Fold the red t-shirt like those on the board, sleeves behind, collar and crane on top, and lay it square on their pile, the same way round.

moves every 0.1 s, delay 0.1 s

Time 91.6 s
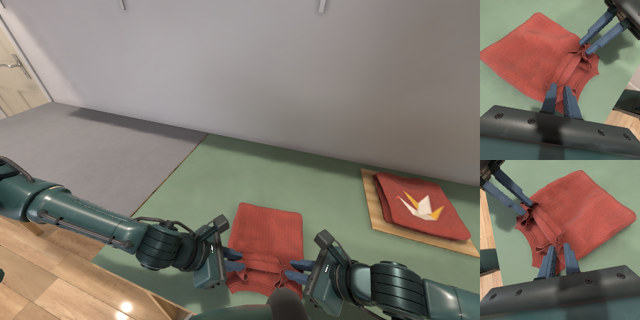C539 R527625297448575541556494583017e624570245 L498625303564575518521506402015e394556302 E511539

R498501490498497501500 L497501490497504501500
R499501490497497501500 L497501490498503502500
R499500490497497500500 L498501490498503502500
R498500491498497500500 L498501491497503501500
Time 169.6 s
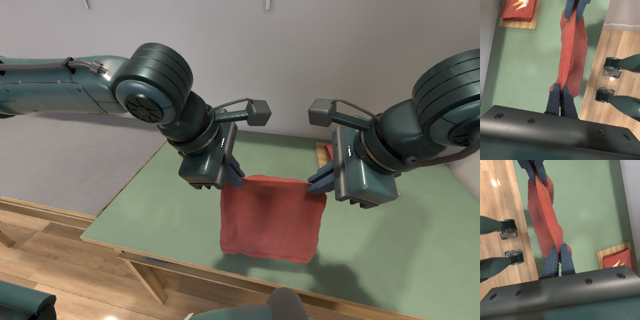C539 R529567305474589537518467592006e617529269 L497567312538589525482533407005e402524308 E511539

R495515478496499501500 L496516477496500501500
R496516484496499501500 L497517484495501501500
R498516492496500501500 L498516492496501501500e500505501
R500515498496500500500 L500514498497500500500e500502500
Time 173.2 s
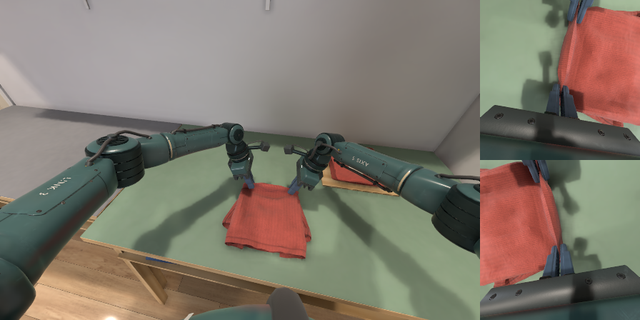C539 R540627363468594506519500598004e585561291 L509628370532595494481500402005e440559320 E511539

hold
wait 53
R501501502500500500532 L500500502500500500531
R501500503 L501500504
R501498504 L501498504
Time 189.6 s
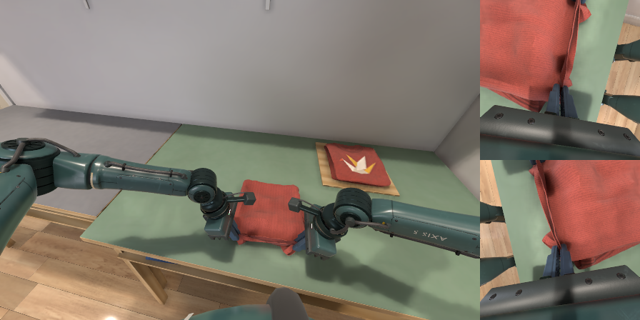C539 R535629316470594513519493598004e614559269 L496630325533594500480507402005e406555312 E511539

R503479512503500500500 L503478511503500500500e501485503
R503478514502500500500 L503477513503500500500
R503476517502501499500 L503476515502500499500
R503475519503501499500 L503475518503500499500
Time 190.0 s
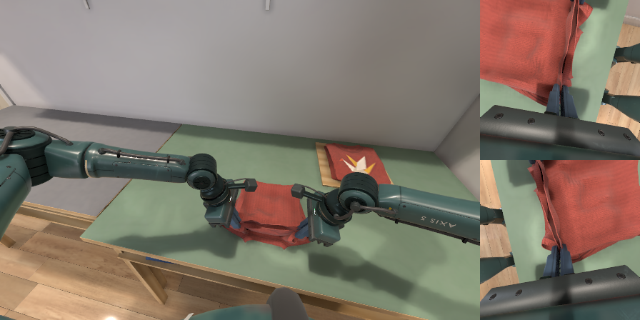C539 R537619322470594516519489598004e615555271 L497620330533594504480511403005e407549313 E511539

R504474522503500499500 L504474521503500500500
R505474524503500499500 L505474523503500500500
R505475525503500500500 L506475525503499499500
R505476526504500500500 L505476526503499499500
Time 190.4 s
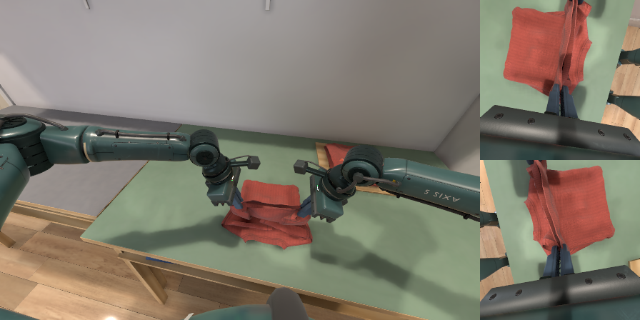C539 R538608332471594521519485597004e613550273 L499608339534594508480515403005e409545314 E511539

R506477527504500499500 L506476527504500500500
R506477528503500499500 L506477527504500500500
R505480527503500499500 L506479527503500499500
R505481526503501499500 L505482526503500499500e510491504
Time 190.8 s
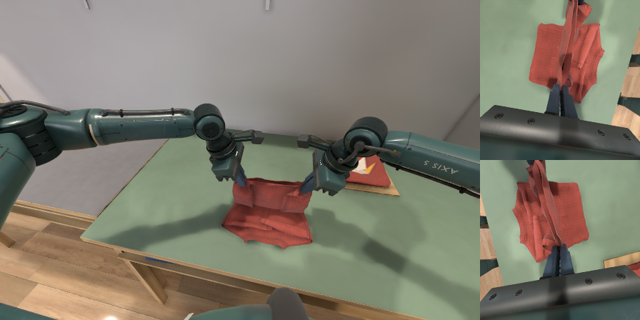C539 R541598343472593525519480596004e610547277 L502598351535593513481520404005e413541316 E511539

R505484524503501499500 L505484525
R505486522 L504486523503499500500
R504489519502500500500 L504489519
R503491516502500500500 L503491516502500499500
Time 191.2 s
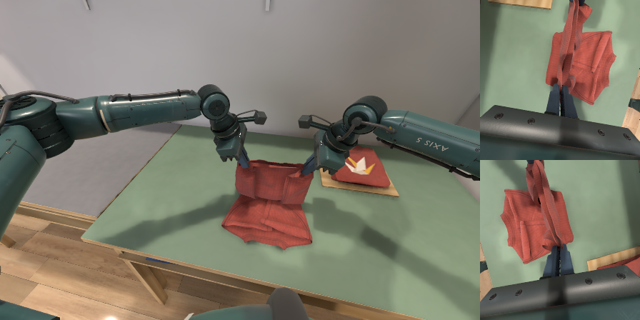C539 R543592354473592528519477595004e606545281 L503592361535592516481524405005e417539318 E511539

R502495509 L502495509
hold
L500500500
R500500500
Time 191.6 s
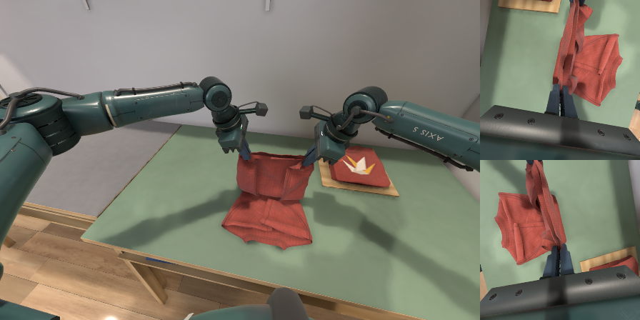C539 R543590357473592529519475595004e605544282 L504590365536592517481525405005e418539318 E511539

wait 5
B501500500
B508500500
B522500500
B538500501
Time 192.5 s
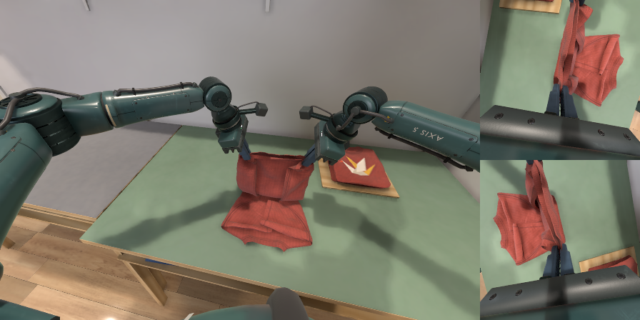C539 R543589357473592530519475595004e606544283 L504590365536592517482525405005e419539319 E511539

B548500501
B551500501
B547500501
B536500501
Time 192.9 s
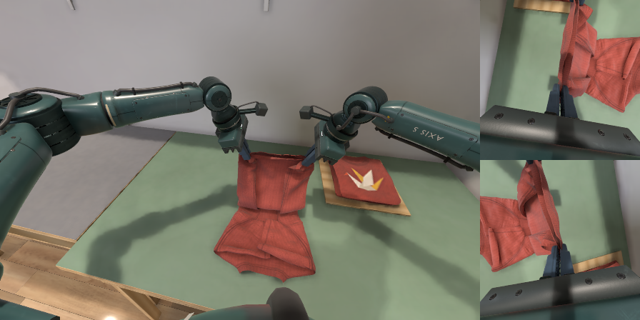C539 R543590357473592529519476595004e605544281 L504590364536592517481525405005e418539318 E511539

B519500501
hold
hold
hold
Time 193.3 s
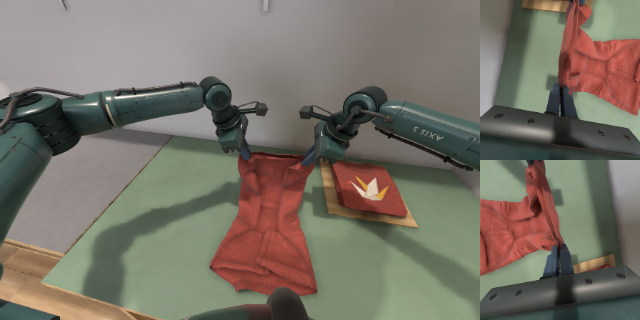C539 R543590357473592529519475595004e605544282 L504590365536592517481525405005e419539318 E511539

hold
hold
hold
hold
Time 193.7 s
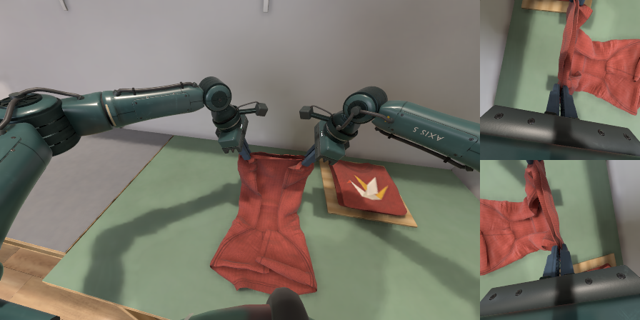C539 R543590357473592529519475595004e605544282 L504590365536592517481525405005e418539318 E511539

hold
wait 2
R502502507503500499500 L502502507503500499500
R504505514507500499500 L504505514507500499500
R505508519509500498500 L505507519509501498500
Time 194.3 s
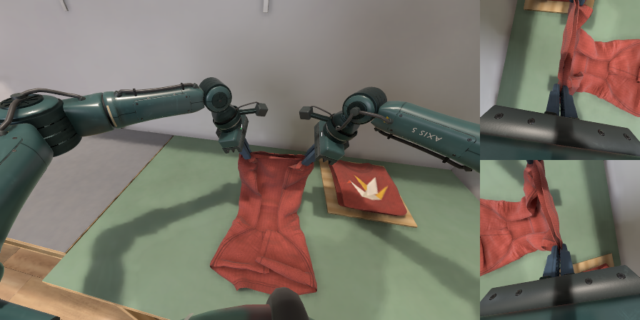C539 R544591360474590534519471594004e605545282 L505591368537591521482529406005e419540318 E511539

R507508520510500498500 L506507521510501498500
R506507519510500498500 L506506521509500498500
R505505516508500498500 L505505517508500498500
R503503510505500499500 L502503510
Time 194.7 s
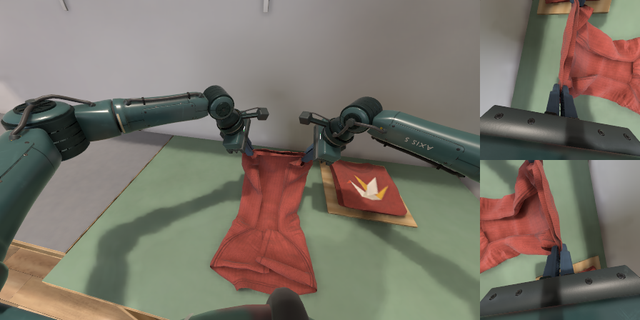C539 R546594368476586545518458589004e604547282 L507594376539586532482542411005e421542319 E511539

hold
hold
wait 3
R500500499
L499500499
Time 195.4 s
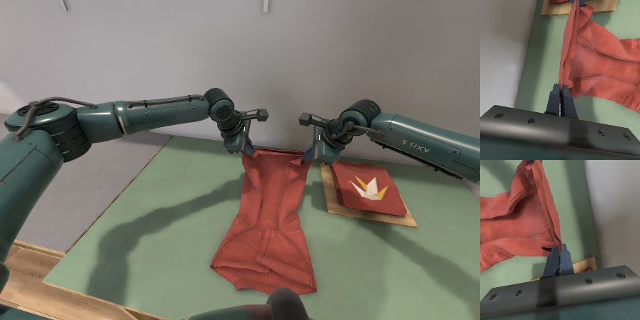C539 R547594369476585547518457588004e605548282 L507594377540585533482543412005e421543319 E511539

hold
hold
hold
R500502500 L500502500
R499508500e500507500 L500508500e500506500
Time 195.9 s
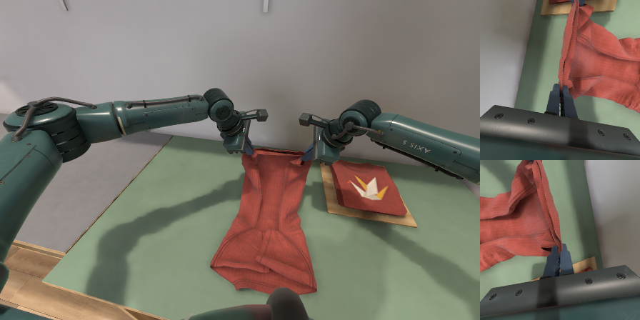C539 R547594369476585547518457588004e605548282 L507594377540585533482543412005e421543319 E511539

R499517500e500516500 L500517501e500515500
R500523501e500522500 L500523501e500521500
R500526501e500524500 L500526500e500524500
R500525500e500524500 L500525500e499524500
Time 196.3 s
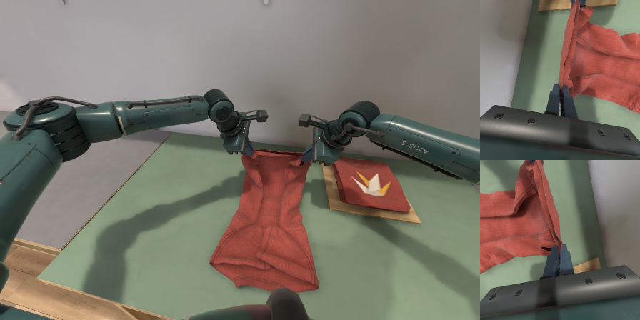C539 R546595369476585547518457588004e604549282 L507595377540585533482543412005e421544319 E511539

R500523500e500523500 L500523500e499523500
R500520500e500522500 L500520500e499521500
R500514500e500518500 L500514500e499517500
hold
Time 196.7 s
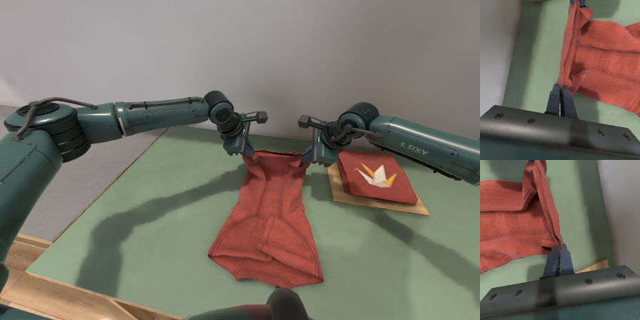C539 R546595369476585547518457588004e604549282 L507595377540585533482543412005e421543319 E511539

hold
hold
hold
hold
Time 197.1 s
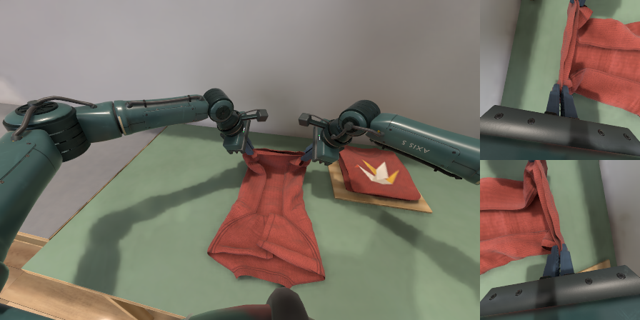C539 R546595369476585547518456588004e604548282 L507595377540585533482543412005e421542319 E511539

hold
R502502505501500500500 L501502505502500500500
R503505511502500499500 L503505511503500499500
R504507516503500499500 L504507516503500499500
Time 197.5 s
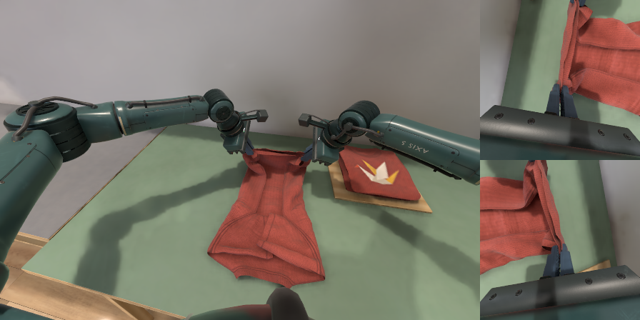C539 R547595370476585547518456588004e604549283 L507595378540585535482545412005e422543319 E511539

R504508518504500499500 L504508518503500499500
R505511518504501499500 L505510519504500499500
R505513519504501499500 L505512520505500499500
R504514519504500499500 L505514519504500499500
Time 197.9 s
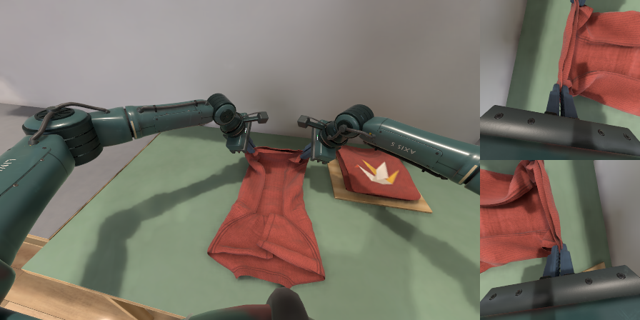C539 R549600378478583552517451586004e600551285 L509599386541582539482549415005e427547320 E511539

R504515519504500499500 L504515519504500499500
R504516517504500499500 L504515517504500499500
R504516515504500499500 L503515515504500499500
R503514512504500499500 L502514513504500499500
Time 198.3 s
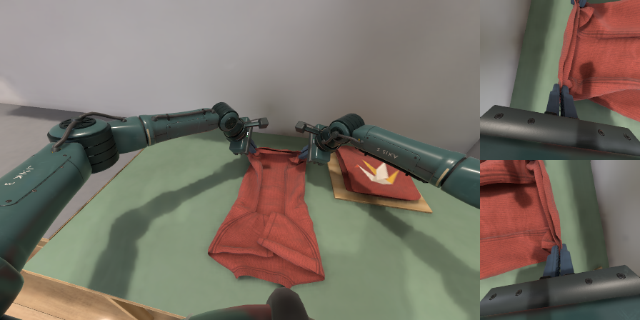C539 R550606386479580556517446583004e595555288 L511606394542580543483554418005e432552321 E511539

R502512509 L502512510
R502507505 L501507506
R500502502501500500500 L501502502501499500500
hold
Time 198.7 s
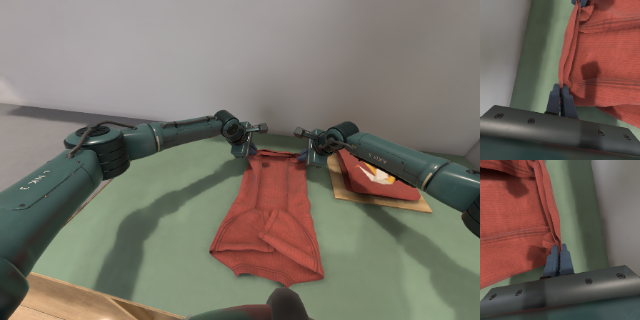C539 R551610389479578558516444581004e593557288 L512610398543578546484556419005e435554321 E511539

hold
R501501503501500500517 L500500503501500500516
R502500506502500500500 L501500506502501500500
R502500508502500500500 L502500508502501499500
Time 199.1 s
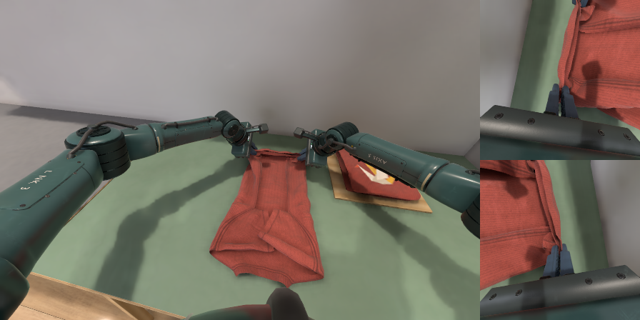C539 R551610390479578560516443580012e592558289 L512610398542577547484558420016e435554321 E511539

R502500509503500499500 L502500509503500499500
R502501510504500499500 L502501510504500499500
R502501511504500499500 L502501511504500499500
R502501512504500499500 L502500512504500499500
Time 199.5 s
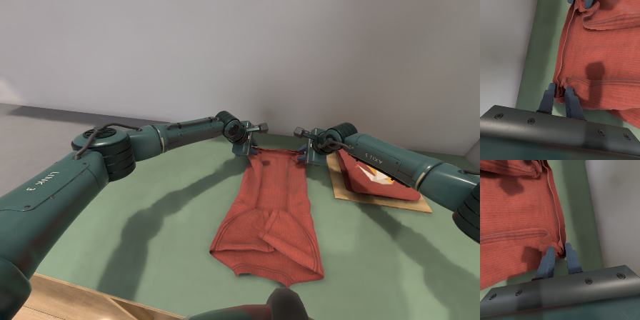C539 R552610394480575563516439577021e589559290 L513610402544574551484562423021e438556321 E511539

R503500512504501499500 L502499512504500499500
R503500511504501499500 L503500512504500499500
R503501511504500499500 L503501512504500499500
R502501511504500499500 L502501511504500500500
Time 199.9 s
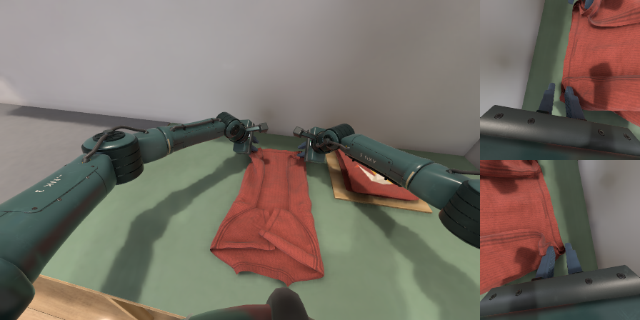C539 R553610400481571568515434574021e586560291 L514610408545571555485566427021e442558321 E511539

R502501510504500500500 L502500510503500500500
R502501508503500500500 L501500509503499499500
R501501507502500499500 L502500507
L501500504501500500500
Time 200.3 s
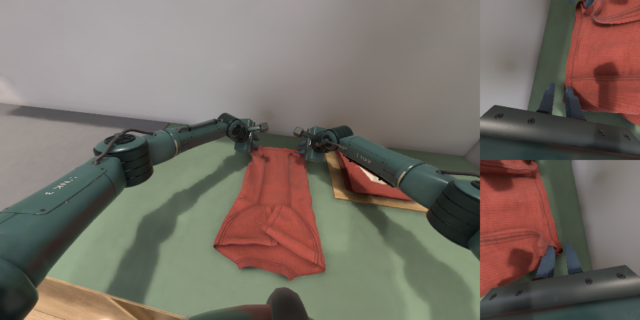C539 R554610404481568571515430570021e582561293 L514610412545568558486570430021e446559320 E511539

hold
hold
R502496496499500500500 L497495497499500500500
R503489492498500501500 L493488493498500500500e483488504
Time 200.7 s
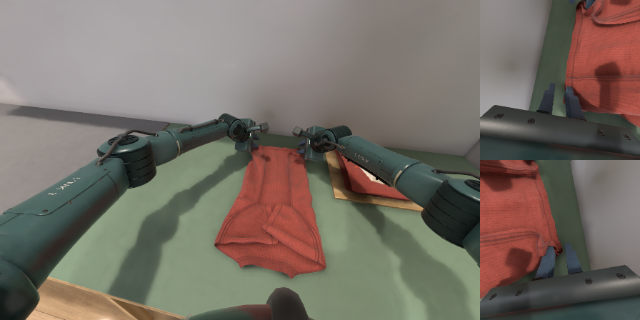C539 R554610404482568571514430570021e583560292 L514610412545568558485570430021e445558320 E511539

R505483487497500501500 L490483490497500501500
R506480484496500501500 L488481487496500501500
R508476481495500501500 L485478485495500501500
R509475478495500502500 L482476483494500501500
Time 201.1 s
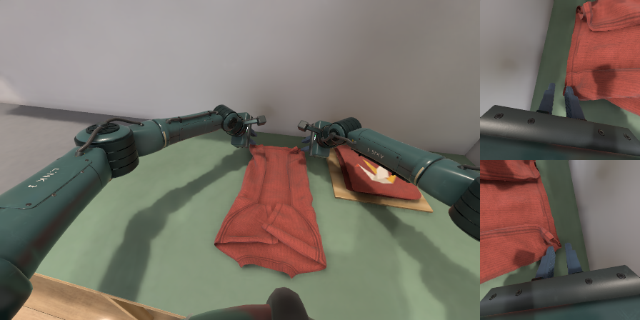C539 R556602398481571568515434574021e593555289 L510602407544571555485566427021e434551321 E511539

R511473475495500502500 L480474481494500501500
R513473473494500501500 L478474479495500502500
R513473471494499501500 L476474478494500502500
R513474470494499502500 L476474477494500501500
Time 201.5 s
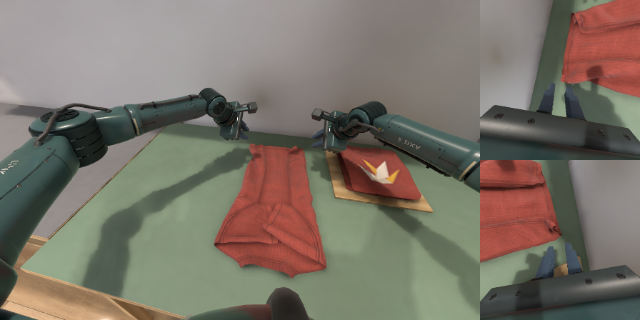C539 R562591386480576562516440579021e605548282 L501590399543576549484560422021e421544319 E511539

R513476470494500502500 L478476477494500501500
R511478471494500501500 L479479477494500501500e476485490
R508482472494500501500 L481483477494500501500e478486490
R506486474494500501500 L483487478494501501500
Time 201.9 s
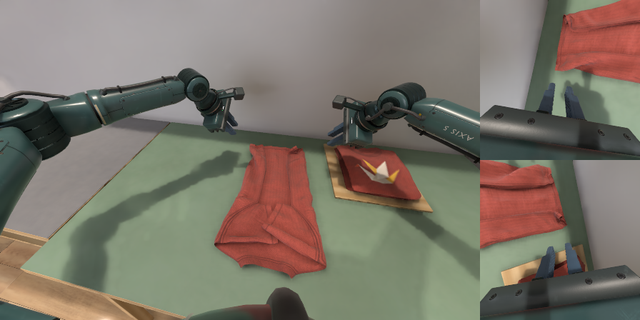C539 R567581373478581555517448583021e613543274 L491580389542580543484553417021e410538315 E511539

R504490477495500501500 L487491480495501501500
R502493480496500501500 L490493482496500501500
R501496483496500501500 L494496484496500501500
R499498486496499501500 L496498487496500501500
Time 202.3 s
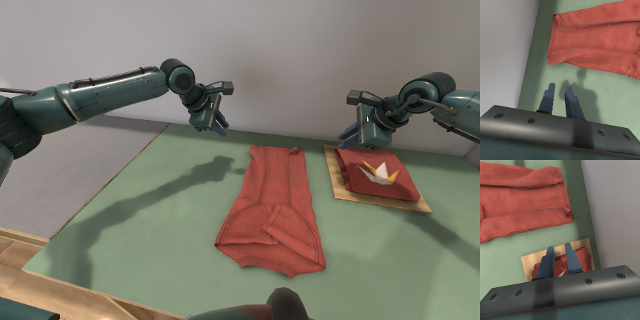C539 R569577363477584549518454587021e617542270 L486577380541584537482546413021e405537312 E511539

R499500493 L498500493
R500500498
hold
L500500501
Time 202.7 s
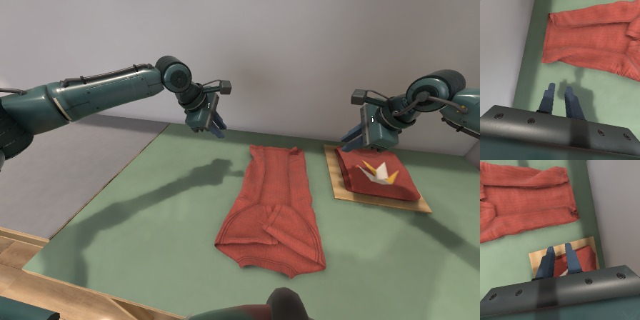C539 R569577360476585547518456588021e618541269 L485577377540585534482544412021e404537311 E511539

R498501499500500500512 L500500499500500500513
R488503492498500501500 L500501494499500500500
R478505485496500501500 L500502489497500501500
R471507480495500501500 L500502484495500501500
